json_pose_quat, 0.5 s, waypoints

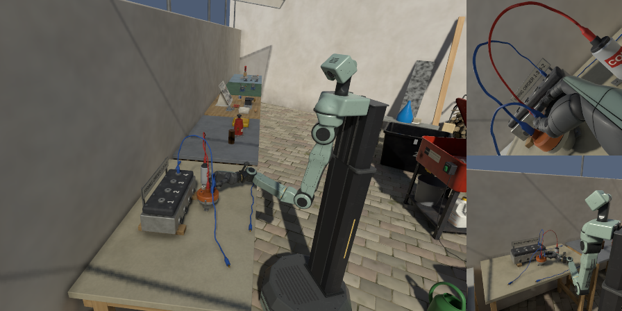R 601 -150 122, 62 79 -1, 79 -62 5, 14, tips 25 39 149, 31 73 151, 8 72 150, -13 52 67. Base. Camera 887 1122 870, -26 -88 -40, -96 27 4
{"arm": {"position": [0.601, -0.150, 0.122], "rotation": [0.292, -0.633, -0.326, -0.638], "gripper": 0.014, "thumb": [0.025, 0.039, 0.149], "index": [0.031, 0.073, 0.151], "middle": [0.008, 0.072, 0.150], "ring": [-0.013, 0.052, 0.067]}, "base": [0.000, 0.000, 0.000]}

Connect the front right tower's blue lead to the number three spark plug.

{"arm": {"position": [0.602, -0.149, 0.122], "rotation": [0.293, -0.633, -0.326, -0.638], "gripper": 0.027, "thumb": [0.020, 0.033, 0.149], "index": [0.031, 0.079, 0.150], "middle": [0.008, 0.079, 0.150], "ring": [-0.013, 0.049, 0.078]}}
